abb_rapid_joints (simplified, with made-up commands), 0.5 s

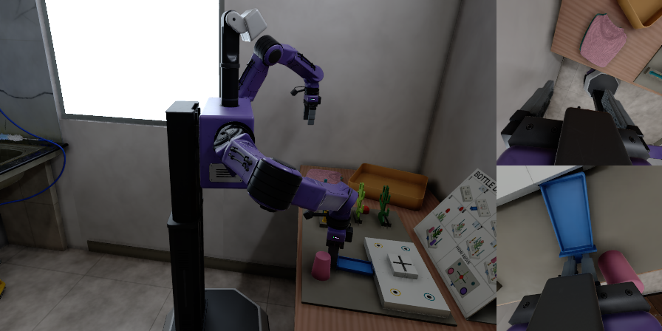R joints 123 77 34 127 -78 -78 90, 375 -315 26, 0 0 -100, -31 -95 0, 13. L joints 159 -15 -38 108 49 -79 -23, 428 402 291, 0 0 -100, 0 -100 0, 94. Torso joints 755. Base. Camera 71 -1102 639, 4 93 -37, 100 -3 3
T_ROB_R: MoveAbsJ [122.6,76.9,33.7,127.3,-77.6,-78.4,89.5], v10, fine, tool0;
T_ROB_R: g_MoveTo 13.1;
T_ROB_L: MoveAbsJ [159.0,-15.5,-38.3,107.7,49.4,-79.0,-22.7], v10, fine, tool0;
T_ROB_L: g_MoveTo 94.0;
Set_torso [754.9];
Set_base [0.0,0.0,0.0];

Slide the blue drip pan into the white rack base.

T_ROB_R: MoveAbsJ [122.9,76.7,34.0,125.8,-76.1,-78.8,84.4], v20, fine, tool0;
T_ROB_R: g_MoveTo 8.0;
T_ROB_L: MoveAbsJ [159.0,-15.4,-38.3,107.6,49.4,-79.0,-22.7], v10, fine, tool0;
